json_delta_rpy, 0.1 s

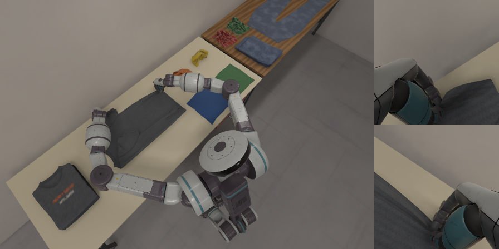R 972 -38 820, 3 1 -100, 97 25 3, 2, tips 23 50 150, 30 71 153, 6 73 153. L 968 473 820, 3 1 -100, -96 -26 -3, 1, tips 23 -49 151, 29 -70 153, 6 -71 153. Base. Camera 43 294 2178, 35 -24 -90, -53 -85 2

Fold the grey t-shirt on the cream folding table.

{"right": {"grip": 0.00, "thumb": {"thumb_x": 0.1, "thumb_y": 1.4, "thumb_z": 0.0}}, "left": {"grip": 0.00, "index": {"index_x": 0.1, "index_y": 1.4, "index_z": 0.1}}}
